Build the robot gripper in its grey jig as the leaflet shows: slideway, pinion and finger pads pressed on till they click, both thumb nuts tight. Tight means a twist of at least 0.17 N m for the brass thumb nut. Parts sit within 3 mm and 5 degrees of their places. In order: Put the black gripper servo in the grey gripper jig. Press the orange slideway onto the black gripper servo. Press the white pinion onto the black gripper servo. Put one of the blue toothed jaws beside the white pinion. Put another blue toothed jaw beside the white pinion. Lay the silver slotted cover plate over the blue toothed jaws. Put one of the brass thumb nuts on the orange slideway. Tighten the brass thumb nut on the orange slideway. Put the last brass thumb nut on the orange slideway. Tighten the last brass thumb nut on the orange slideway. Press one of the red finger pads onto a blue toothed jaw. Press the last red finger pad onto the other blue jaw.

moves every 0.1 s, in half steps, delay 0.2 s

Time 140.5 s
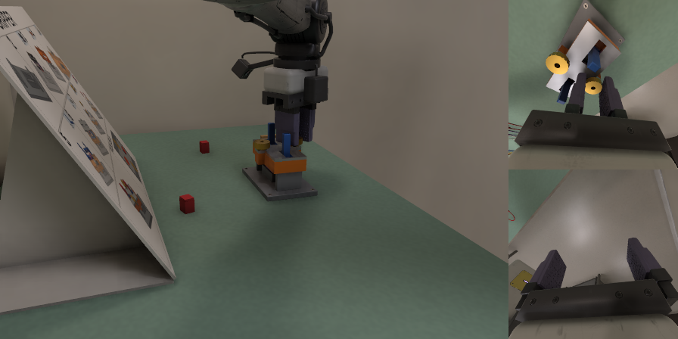C519 R590489435488599492515510598094e676453449 L514549425500600500583500556023e493486348

L499500498500606500500
L499502498500606500500
L499502498500606500500
L499502498498608501500
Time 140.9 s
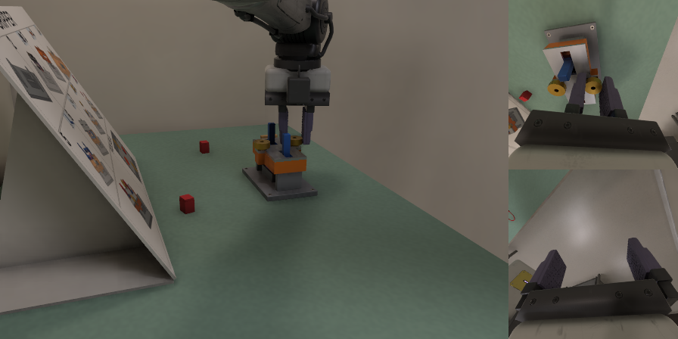C519 R590489435488599492515510598094e676453449 L514549425500600500598500478023e493485348

L499502498498608501500e501494502
L499502498500606500500
L499502498500606500500
L499502498500606500500
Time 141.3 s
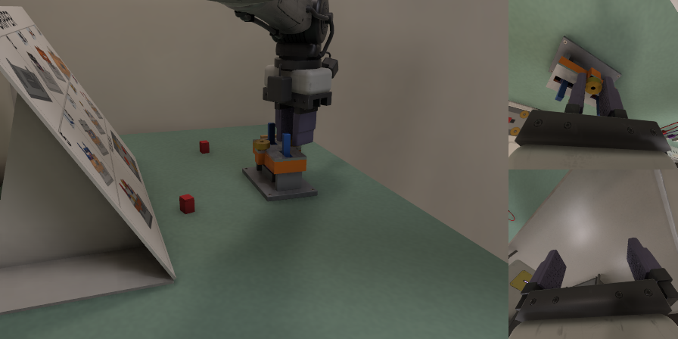C519 R590489435488599492515510598094e676453449 L514549425500600500551500414023e493485348

L499502498500606500500
L499502498498606501500e500498500
L499502498498608501500
L499502498500608500500
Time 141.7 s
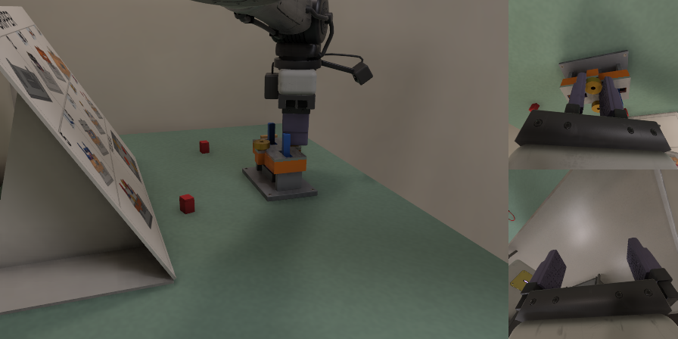C519 R590489435488599492515510598094e676453449 L514549425500600500462500407023e493486347

L499502498500606500500e501498502
L500502500498606501500
L500502500498606501500
L500502500500602500500
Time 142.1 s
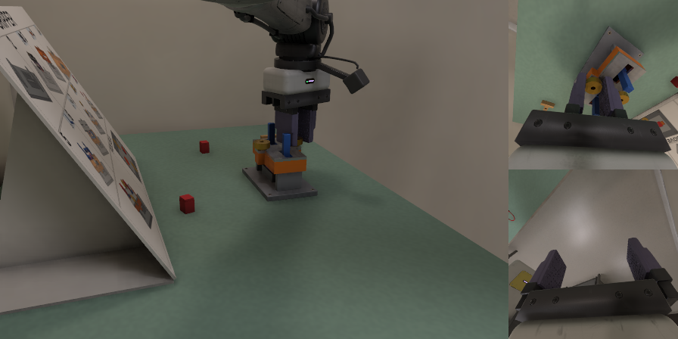C519 R590489435488599492515510598094e676453449 L514549425500600500411500455023e493485348

L500502500500566500500
L500502500500524500500
hold
L500502500500500500500
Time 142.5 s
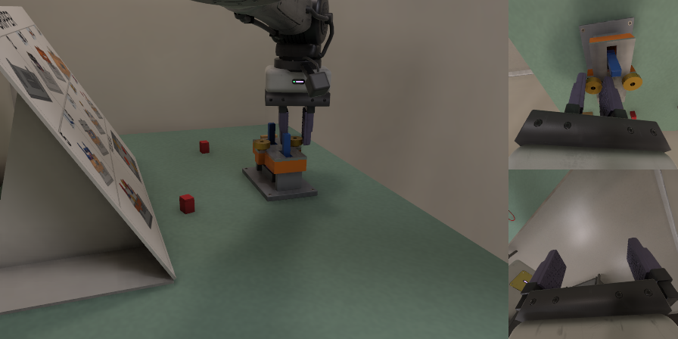C519 R590489435488599492515510598094e676453449 L514549424500600500400500503023e493486347

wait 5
L500502500500498500510
L500502500500498500509
hold
hold
L500500500
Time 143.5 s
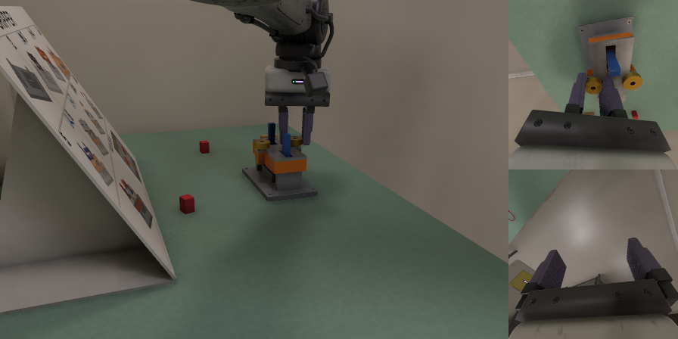C519 R590489435488599492515510598094e676453449 L514550424500600500400500503028e493486347

L500498500500500500500
L500498500500480500500e501492502
L500500500500436500500
L500500500500406500500
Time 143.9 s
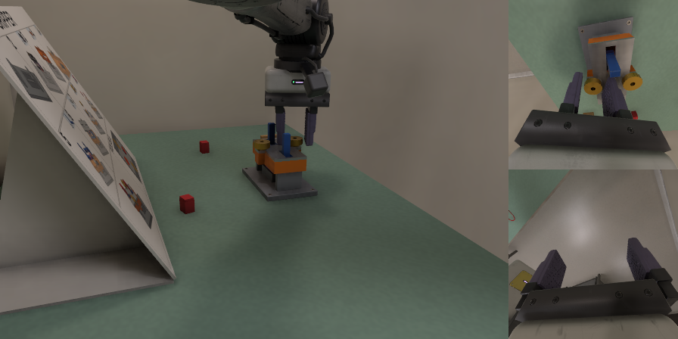C519 R590489435488599492515510598094e676453449 L514550424500600500400500497032e493485348

L500500500500396500500
L500500500500392500500e501496502
L500500500500392500500
L500500500500394500500
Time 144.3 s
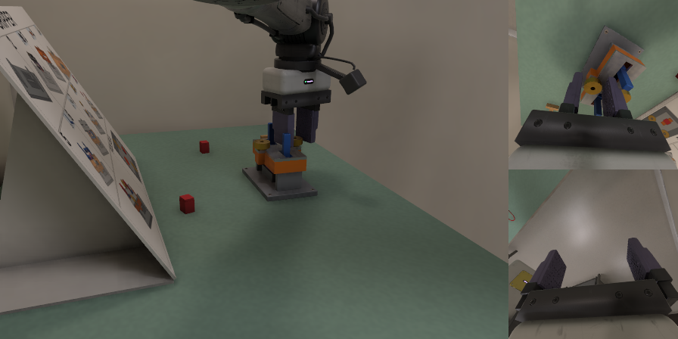C519 R590489435488599492515510598094e676453449 L514550424500600500438500422032e493485348

L500500500500394500500
L500500500500392500500e500500500
L500500500500392500500
L500500500501394502500
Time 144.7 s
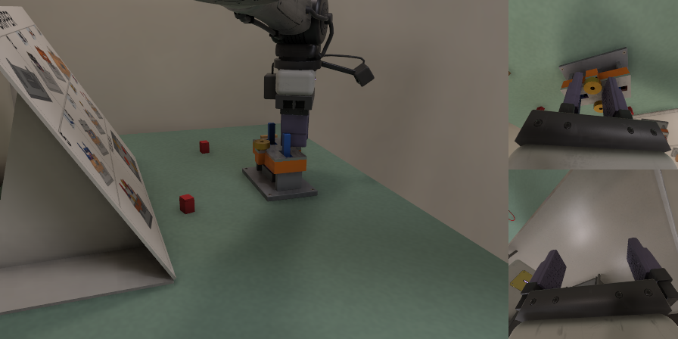C519 R590489435488599492515510598094e676453449 L514550424500600500505500400032e493486348

L500500500501394502500e501498502
L500500500500394500500
L500500500500394500500
L500500500500394500500e501496502
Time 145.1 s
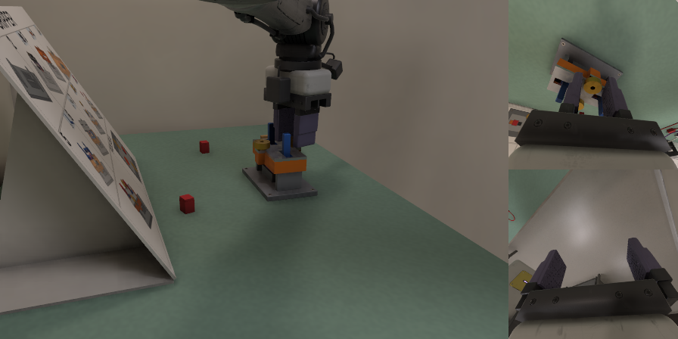C519 R590489435488599492515510598094e676453449 L514550424500600500582500443032e493486348

L500500500500394500500
L500498500500392500500
L500500500500394500500
L500500500501394502500
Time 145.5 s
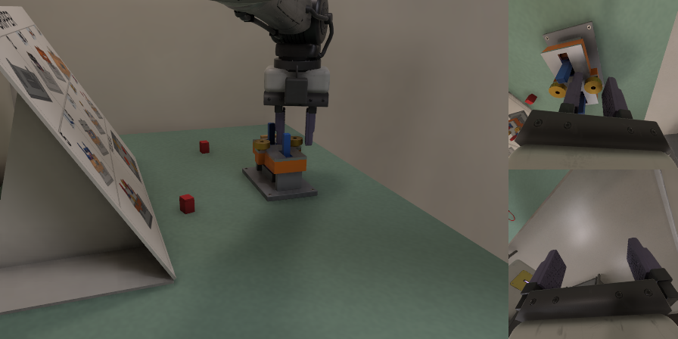C519 R590489435488599492515510598094e676453449 L514549424500600499599500510032e493486348

L500500500501392502500e500498500
L500500500500392500500
L500500500500394500500
L500502500500394500500e501498502
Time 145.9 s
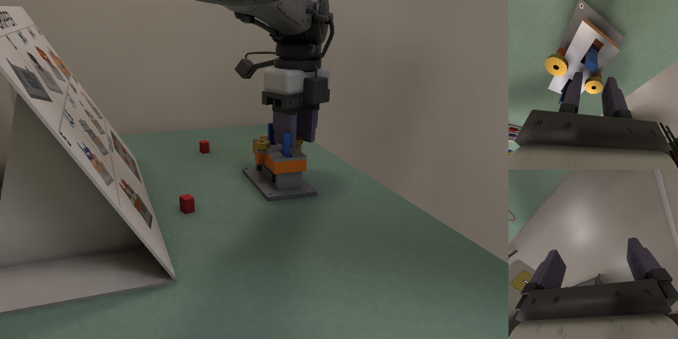C519 R590489435488599492515510598094e676453449 L514549424500600500552500585032e493486348

L500500500500394500500
L500500500500394500500
L500500500500394500500
L500500500500414500500e501496502
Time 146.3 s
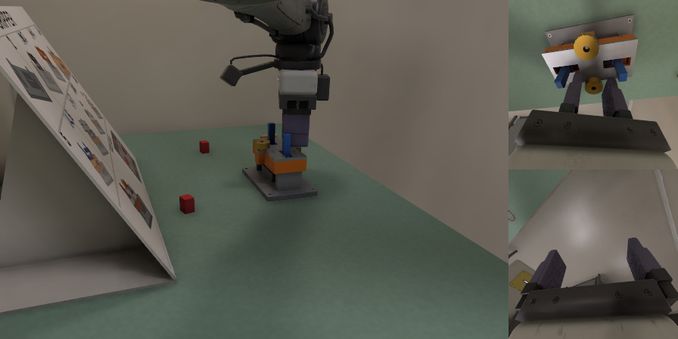C519 R590489435488599492515510598094e676453449 L514550424500600500484500599032e493486348

L500500500500456500500
hold
hold
L500500500500500500468
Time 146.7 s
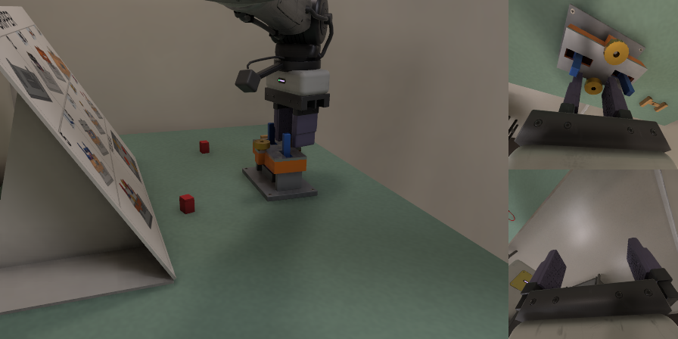C519 R590489435488599492515510598094e676453449 L514550424500600500446500584032e493485348

hold
hold
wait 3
L500500500500506500500
L500500500500542500500
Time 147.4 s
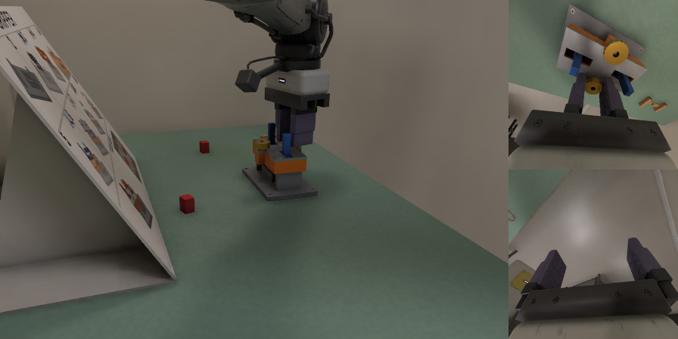C519 R590489435488599492515510598094e676453449 L514550424500600500446500584024e493485348

L500500500500582500500
L500500500500602500500
L500500500500606500500e501494502
L500500500500606500500
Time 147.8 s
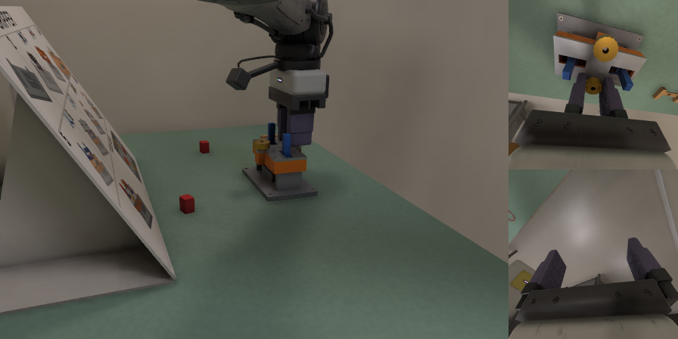C519 R590489435488599492515510598094e676453449 L514550425500600500496500600024e493486348

L500500500500608500500
L502500499500608500500
L502500499500606500500
L500500500500606500500e501494502
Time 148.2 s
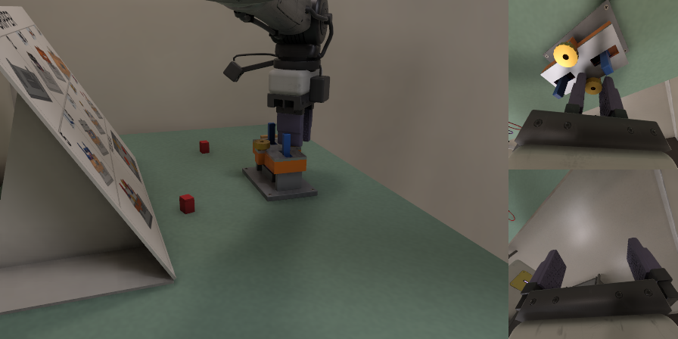C519 R590489435488599492515510598094e676453449 L514550425500600500563500578024e493486348

L499500498499606498500
L499500498499608498500
L501500497500606500500
L501502497500606500500
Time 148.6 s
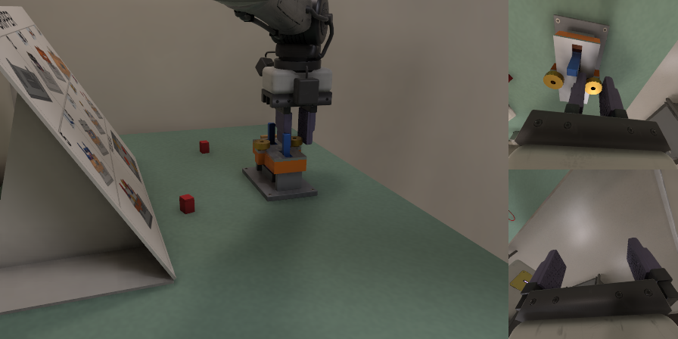C519 R590489435488599492515510598094e676453449 L514550425500600500600500498024e493486348

L499502498498606501500e501494502
L499502498498606501500
L499500498500608500500
L499500498500606500500
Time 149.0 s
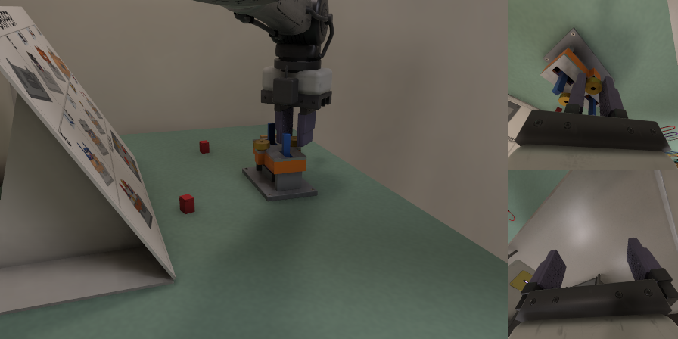C519 R590489435488599492515510598094e676453449 L514550425500600500574500433024e493485348

L499502498498606501500
L499502498498608501500e501494502
L499502498498608501500
L499500498498606501500
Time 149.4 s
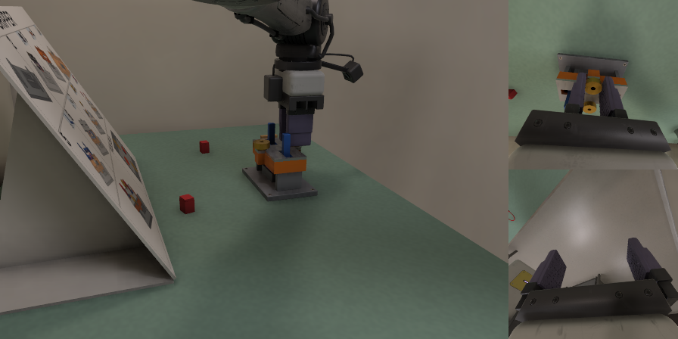C519 R590489435488599492515510598094e676453449 L514550425500600501492500400024e493485347

L499500498498606501500
L499500498497606499500
L499500498497608499500e501494502
L500502500498606501500
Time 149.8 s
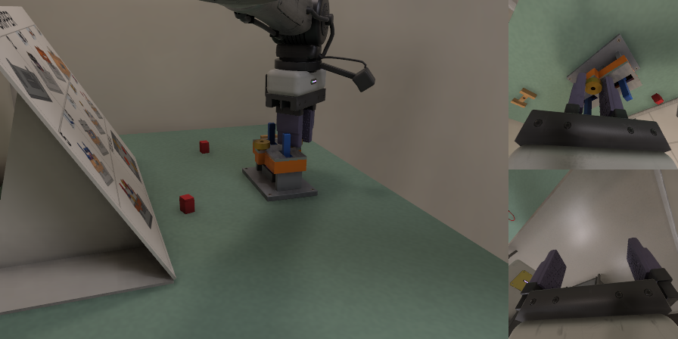C519 R590489435488599492515510598094e676453449 L514550424500600500422500437024e493486347

L500502500500602500500
L500500500500566500500
L500500500500524500500
hold
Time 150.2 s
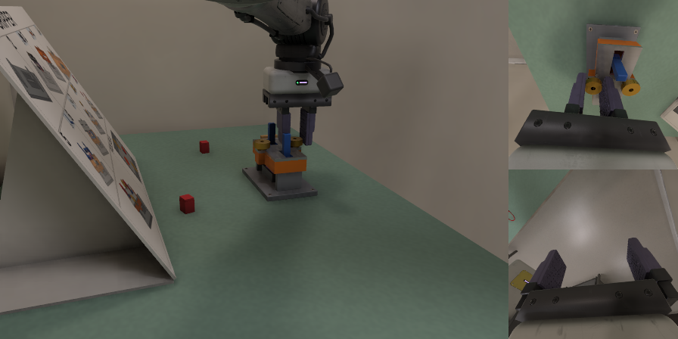C519 R590489435488599492515510598094e676453449 L514550424500600500400500498024e493486348

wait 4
L500500500500500500510
L500500500500500500508
hold
hold
hold
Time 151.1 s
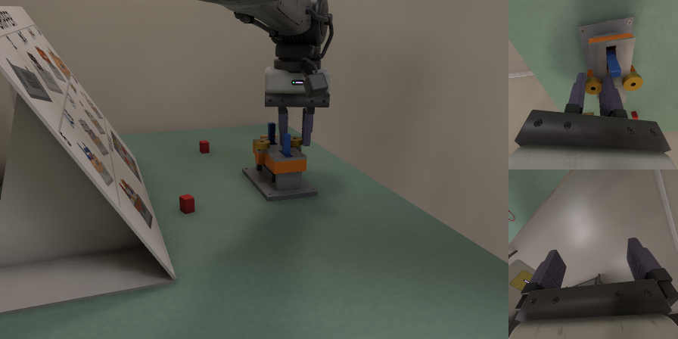C519 R590489435488599492515510598094e676453449 L514550424500600500400500503026e493486348

hold
hold
L500500500500470500500
L500500500500426500500
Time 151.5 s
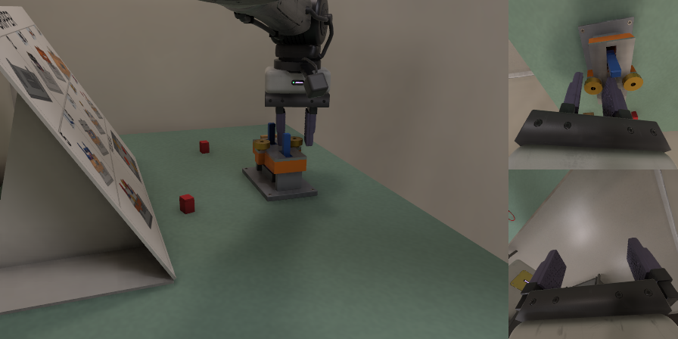C519 R590489435488599492515510598094e676453449 L514550424500600500400500503032e493486348

L500500500500404500500e500498500
L500500500500400500500
L498500501500398500500
L499502498500398500500e501498502
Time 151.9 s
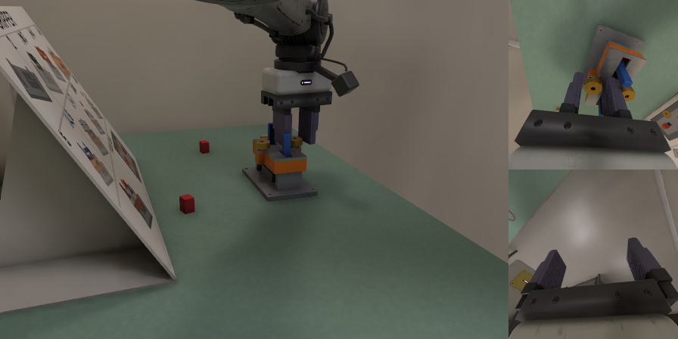C519 R590489435488599492515510598094e676453449 L514550425500600500425500434032e493486348

L500502500500398500500
L500500500500398500500
L500498500500398500500
L500500500500398500500e501494502
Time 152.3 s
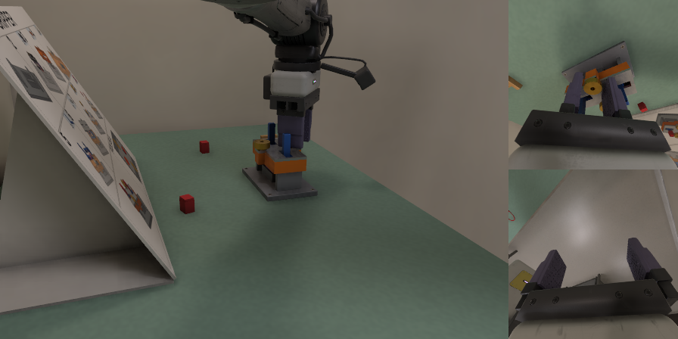C519 R590489435488599492515510598094e676453449 L514550424500600500493500400032e493486348

L500500500500398500500
L500498500500398500500
L500500500500398500500
L500500500500398500500
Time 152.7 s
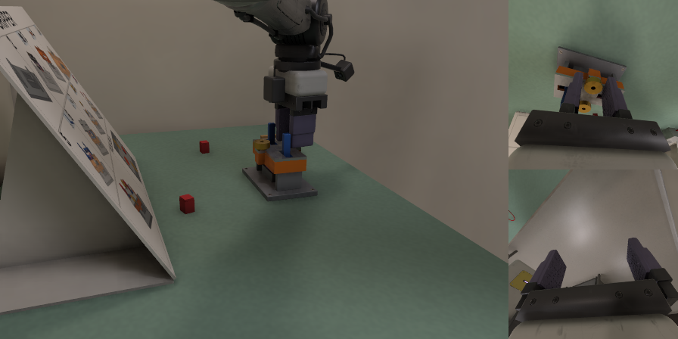C519 R590489435488599492515510598094e676453449 L514550424500600500565500424032e493485348

L500500500500398500500
L500502500500398500500e501496502
L500500500500400500500
L500500500500398500500
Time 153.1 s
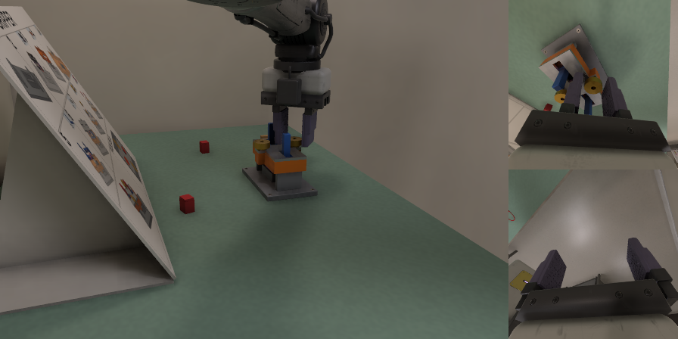C519 R590489435488599492515510598094e676453449 L514550424500600500600500492032e493486348

L500500500500398500500
L500500500498398501500
L500500500498398501500e501494502
L500500500501398502500
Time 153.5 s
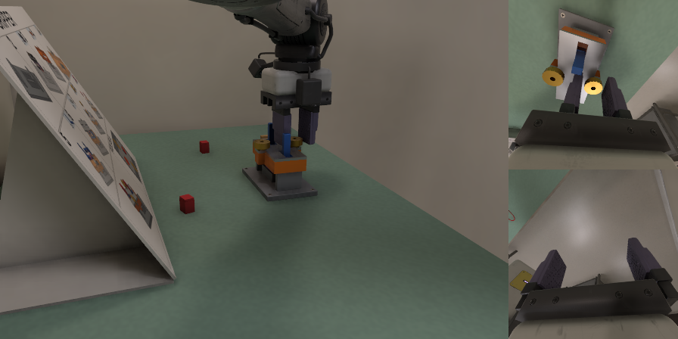C519 R590489435488599492515510598094e676453449 L514550424500600500582500557032e493486348

L500500500501398502500
L500500500500400500500
L500500500500398500500e501494502
L500500500500400500500
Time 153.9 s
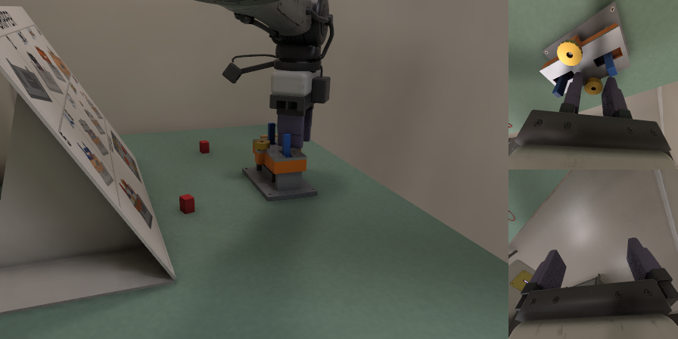C519 R590489435488599492515510598094e676453449 L514550424500600500509500600032e493486348

L500498500500430500500
L500500500500470500500
hold
hold
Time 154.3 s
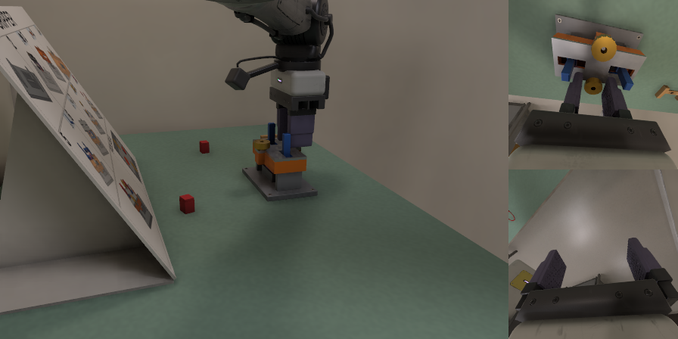C519 R590489435488599492515510598094e676453449 L514550425500600500467500594032e493485348

L500500500500502500468
hold
hold
hold
hold
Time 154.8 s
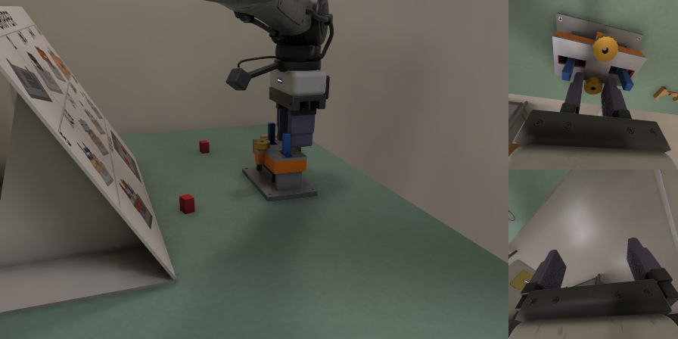C519 R590489435488599492515510598094e676453449 L514550425500600500468500595024e493485348

hold
hold
L500500500500530500500
L500500500500572500500
L500500500500596500500
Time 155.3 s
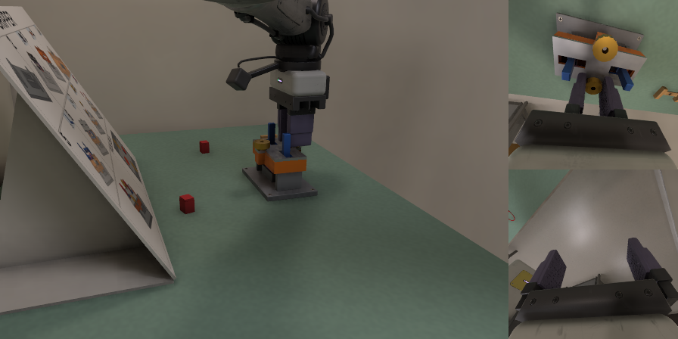C519 R590489435488599492515510598094e676453449 L514550425500600500476500597023e493486348

L500500500500600500500
L500500500500602500500e501494502
L500500500500602500500
L500500500500602500500
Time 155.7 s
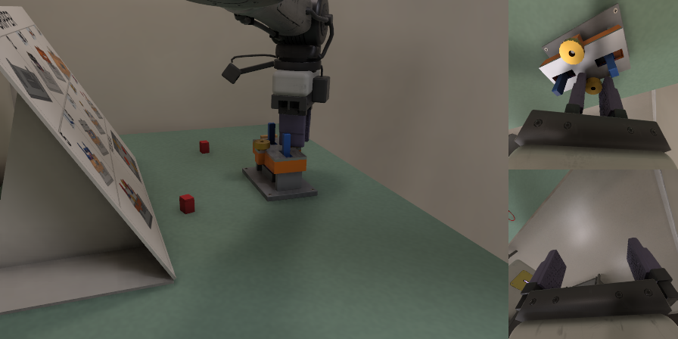C519 R590489435488599492515510598094e676453449 L514550425500600500557500582023e493486348

L499502498500600500500
L499502498500600500500
L499502498498602501500e501494502
L499502498498602501500
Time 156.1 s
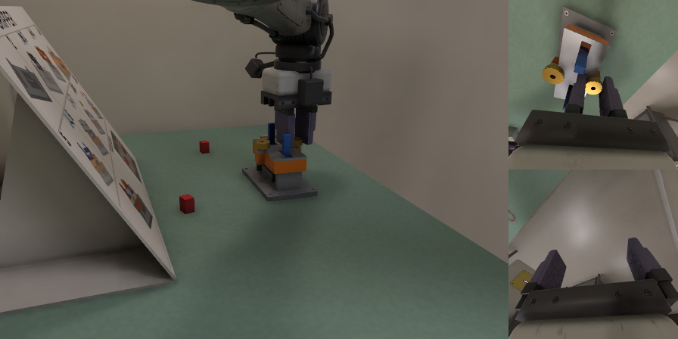C519 R590489435488599492515510598094e676453449 L514550425500600501598500519023e493486347

L499502498498602501500
L499502498500600500500
L499502498500600500500
L499502498498600501500e501494502
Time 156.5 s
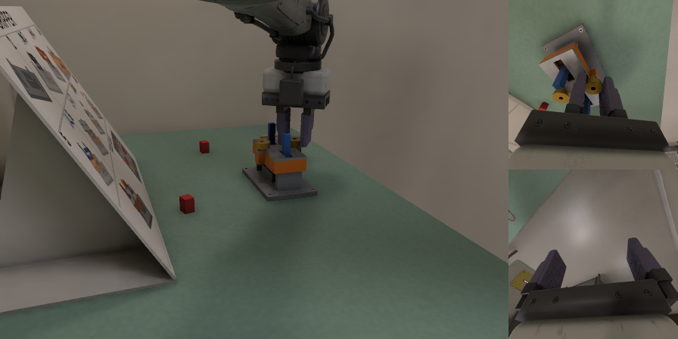C519 R590489435488599492515510598094e676453449 L514550425500600501583500445023e493486347

L499502498498600501500
L499502498498602501500
L499502498500602500500
L499502498500600500500
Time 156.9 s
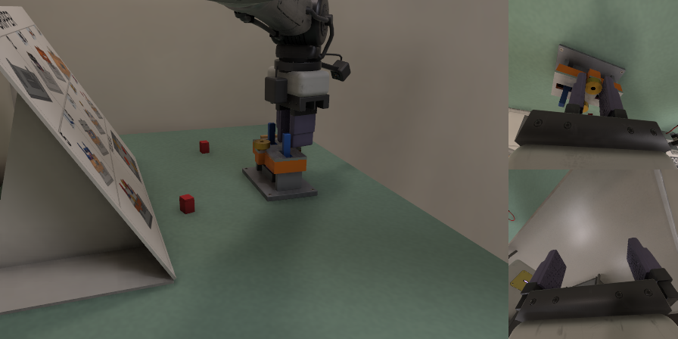C519 R590489435488599492515510598094e676453449 L514550425500600500530500405023e493486348

L499502498498600501500e500498500
L499502498498592501500
L499502498500576500500
L499502498500568500500
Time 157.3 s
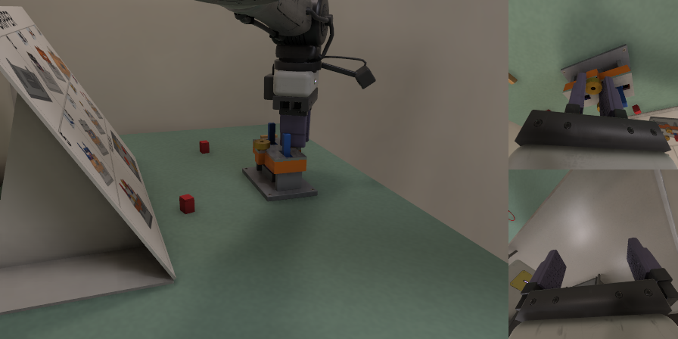C519 R590489435488599492515510598094e676453449 L514550425500600500458500409023e493486348

L500502500498566501500
L500502500498566501500e501494502
L500502500500566500500
L499502498500548500500
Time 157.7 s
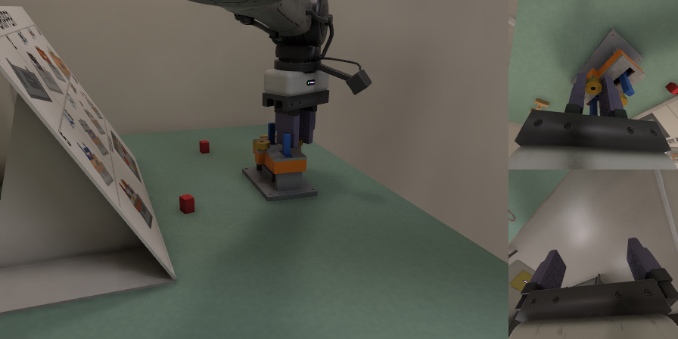C519 R590489435488599492515510598094e676453449 L514550425500600500416500446023e493486348

hold
hold
L500500500500502500510
L500500500500502500509
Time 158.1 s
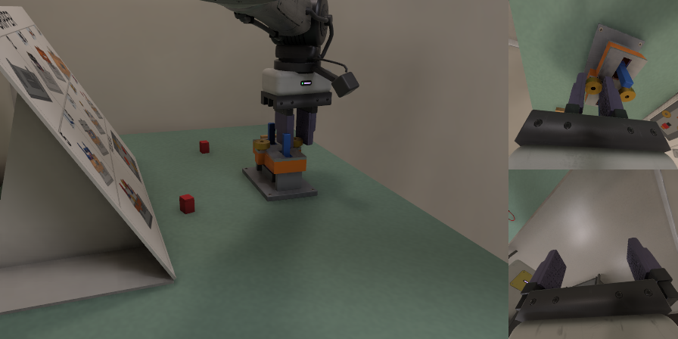C519 R590489435488599492515510598094e676453449 L514550425500600500409500458024e493486348

hold
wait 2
L500500500
hold
hold
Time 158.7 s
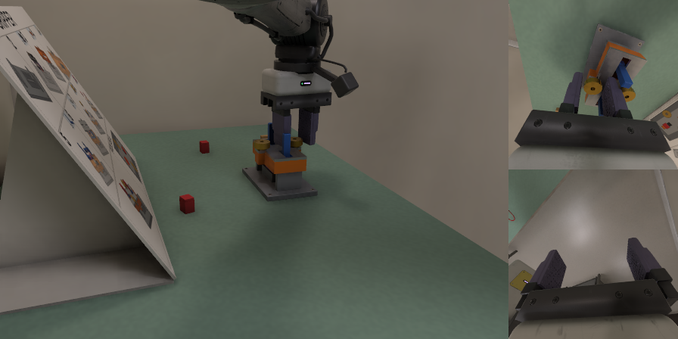C519 R590489435488599492515510598094e676453449 L514550425500600500409500459033e493486348

L500500500500500500467
hold
hold
hold
L500500500500506500500
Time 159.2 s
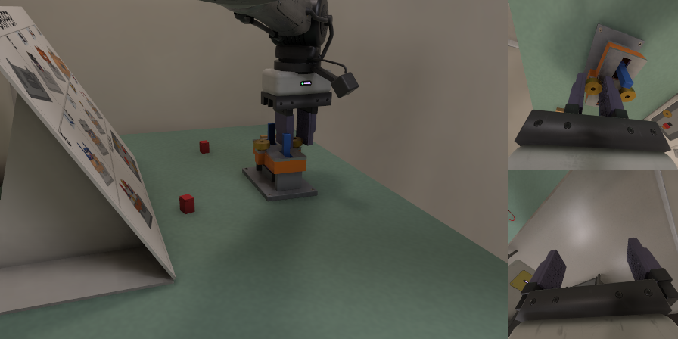C519 R590489435488599492515510598094e676453449 L514550425500600500409500459024e493486348

L500500500500526500500
L500500500500546500500
L500500500500554500500
L500500500500548500500
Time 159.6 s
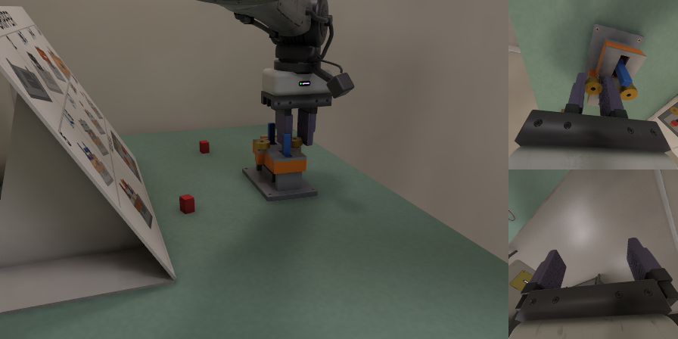C519 R590489435488599492515510598094e676453449 L514550425500600500402500481024e493486348

L500500500500526500500
hold
hold
L500500500500502500510
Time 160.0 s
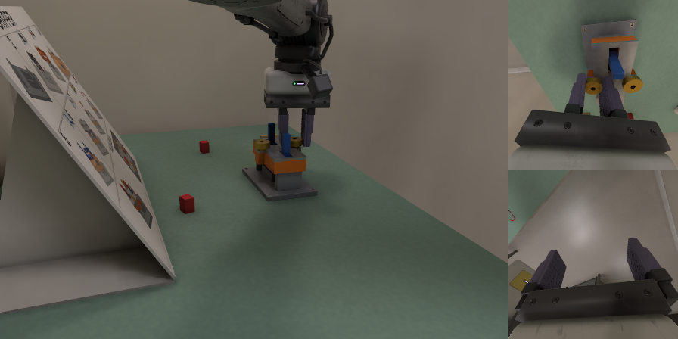C519 R590489435488599492515510598094e676453449 L514550425500600500400500497023e493486348

hold
hold
hold
hold
hold
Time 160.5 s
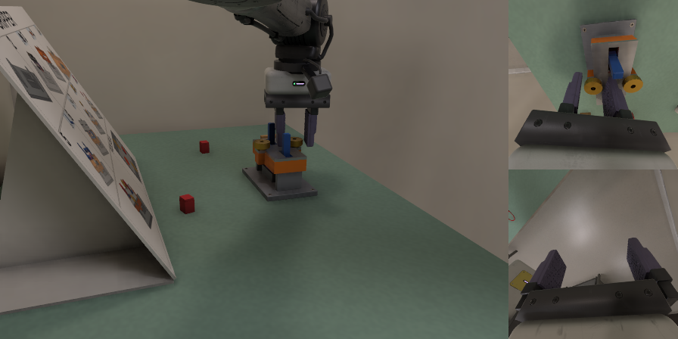C519 R590489435488599492515510598094e676453449 L514550425500600500400500498033e493486348

L500480500
L498462501501496502500
L494458506508474505500e498478489
L488464512516450507500
L484472516520436507500
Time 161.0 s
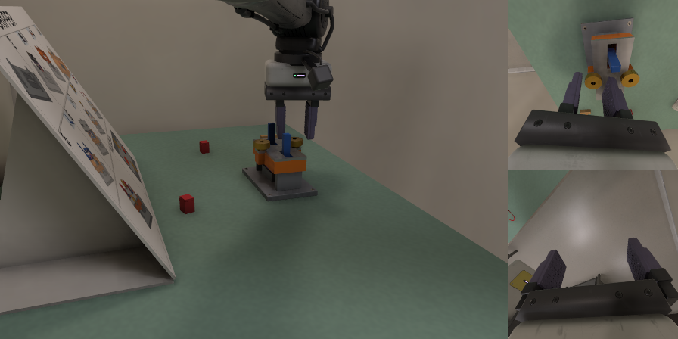C519 R590489435488599492515510598094e676453449 L514544425498600503401498489033e493483346

L483480519524430505500
L483486519524426502500
L482488517525426499500
L482490517523426496500
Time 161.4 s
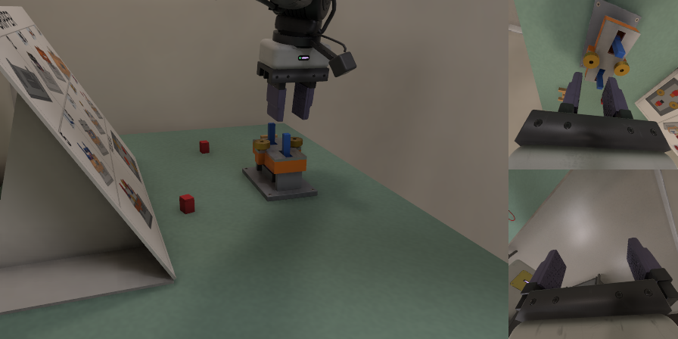C519 R590489435488599492515510598094e676453449 L510539428490598515415500447033e492483344

L482492517521426492500e500496500
L483492519522426490500
L482492520520426486500
L481496518519426484500
